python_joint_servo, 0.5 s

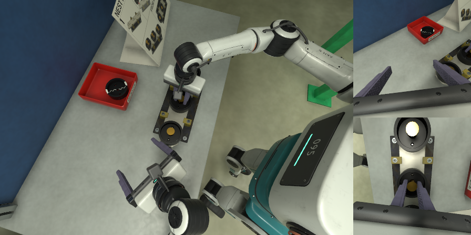R joints 87 8 -83 70 -95 95 138, 515 -7 77, 0 0 -100, 97 25 0, 29. L joints 83 79 -76 141 -124 71 61, 469 270 167, 71 -7 -71, -9 -100 0, 128. Torso joints 360. Base. Camera 360 260 725, 17 -28 -94, -77 -63 5
right.servo_j([1.518, 0.132, -1.450, 1.228, -1.657, 1.660, 2.408])
right.gripper.move(0.029)
left.servo_j([1.448, 1.374, -1.327, 2.454, -2.162, 1.243, 1.070])
left.gripper.move(0.128)
torso.move(0.360)
base.move(0.000, 0.000, 0.000)

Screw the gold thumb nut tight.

right.servo_j([1.518, 0.125, -1.448, 1.220, -1.664, 1.667, 2.622])
right.gripper.move(0.043)
left.servo_j([1.448, 1.375, -1.327, 2.454, -2.162, 1.242, 1.070])
